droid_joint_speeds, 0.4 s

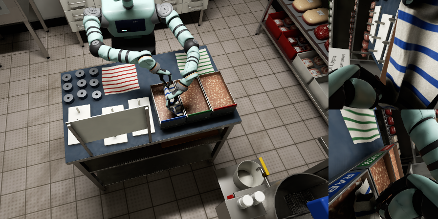R joints 111 19 -69 64 106 -59 -23, 607 176 971, 48 7 -87, -13 99 0, 0, tips 15 41 102, 18 52 104, 5 40 105. L joints 86 44 -34 54 108 -80 -51, 752 200 957, 51 7 -86, -14 99 -1, 0, tips 12 -56 95, 17 -38 100, 1 -54 104. Torso joints 147. Base. Camera 1399 67 2075, -50 6 -87, 12 99 0

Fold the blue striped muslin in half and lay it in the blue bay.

[-0.05, 0.05, -0.01, 0.07, -0.04, 0.03, 0.00, 1.00, 0.000, 0.000, 0.000, 0.000, 0.000, 0.000, 0.000, 0.000, 0.000, -0.02, -0.03, -0.01, 0.00, -0.03, 0.04, 0.00, 1.00, 0.000, 0.000, 0.000, 0.000, 0.000, 0.000, 0.000, 0.000, 0.000, 0.000, 0.000, 0.000, 0.000]
